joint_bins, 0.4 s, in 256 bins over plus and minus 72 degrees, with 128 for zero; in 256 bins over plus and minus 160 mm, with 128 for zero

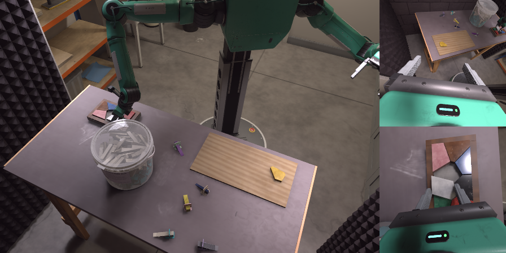R joints 65 97 -106 105 -124 72 141, 269 -717 60, -24 -46 -86, -88 47 0, 60. L joints 33 51 -2 112 -84 89 -25, 556 316 386, 34 -70 -63, -88 -47 5, 110. Torso joints 814. Base. Camera 1322 -503 1149, -65 10 -76, 15 99 0

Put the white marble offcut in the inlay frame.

127 127 127 127 127 127 130 130 128 128 128 128 128 128 128 255 128 128 128 128
